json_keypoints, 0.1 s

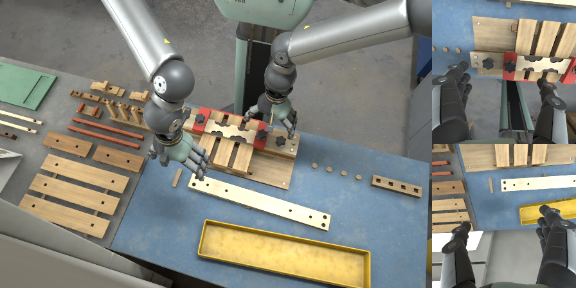R 611 -87 283, 0 0 -100, 0 100 0, 123, tips 0 -71 145, 23 69 147, 0 69 147, -23 69 147. L 377 113 183, 1 1 -100, -1 -100 -1, 123, tips 0 71 145, 23 -69 147, 0 -69 147, -23 -69 147. Base. Camera 898 125 1064, -42 -15 -90, -29 96 -3
{"right": {"points": [610.5, -86.6, 402.5, 610.8, -158.6, 282.7, 610.7, -15.5, 282.3], "thumb": [0.0, -71.5, 145.5], "index": [23.0, 69.3, 147.1], "middle": [0.0, 69.3, 147.1], "ring": [-23.0, 69.3, 147.1]}, "left": {"points": [375.8, 112.6, 303.4, 375.6, 42.0, 182.9, 377.6, 184.8, 184.0], "thumb": [0.0, 71.3, 145.3], "index": [23.0, -69.2, 146.9], "middle": [0.0, -69.2, 146.9], "ring": [-23.0, -69.2, 146.9]}, "base": [0.0, 0.0, 0.000]}

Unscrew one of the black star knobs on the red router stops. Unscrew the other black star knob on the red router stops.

{"right": {"points": [573.7, -94.0, 389.8, 573.7, -157.0, 269.9, 573.7, -31.4, 269.7], "thumb": [0.0, -61.5, 145.4], "index": [23.0, 59.3, 147.1], "middle": [0.0, 59.3, 147.1], "ring": [-23.0, 59.3, 147.1]}, "left": {"points": [375.3, 109.8, 299.8, 375.2, 48.0, 179.3, 376.9, 173.6, 180.4], "thumb": [0.0, 61.3, 145.3], "index": [23.0, -59.2, 146.9], "middle": [0.0, -59.2, 146.9], "ring": [-23.0, -59.2, 146.9]}, "base": [0.0, -0.1, 0.000]}
